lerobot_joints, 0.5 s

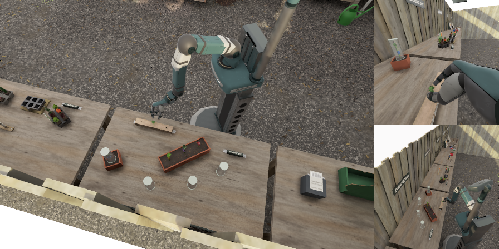R joints -12 56 120 -52 58, 590 146 116, 36 60 -72, 85 -52 0, 12, tips 15 27 124, 15 66 125, 7 44 74. Torso joints 818. Base. Camera 614 871 1376, -15 -43 -89, -96 28 2
{"j1.pos": -11.6, "j2.pos": 56.5, "j3.pos": 120.3, "j4.pos": -51.6, "j5.pos": 58.3, "grip.pos": 13, "thumb_x.pos": 15.3, "thumb_y.pos": 27.4, "thumb_z.pos": 124.4, "index_x.pos": 15.0, "index_y.pos": 65.7, "index_z.pos": 125.3, "middle_x.pos": 6.7, "middle_y.pos": 43.5, "middle_z.pos": 73.6, "t1.pos": 818.0, "forward.pos": 0.0, "left.pos": 0.0, "turn_left.pos": 0.0}

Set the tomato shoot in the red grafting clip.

{"j1.pos": -9.3, "j2.pos": 64.6, "j3.pos": 114.8, "j4.pos": -54.6, "j5.pos": 58.2, "grip.pos": 13, "thumb_x.pos": 15.2, "thumb_y.pos": 27.6, "thumb_z.pos": 124.4, "index_x.pos": 14.9, "index_y.pos": 65.4, "index_z.pos": 125.2, "middle_x.pos": 6.6, "middle_y.pos": 43.7, "middle_z.pos": 73.0, "t1.pos": 818.0, "forward.pos": -0.1, "left.pos": 0.0, "turn_left.pos": 0.0}
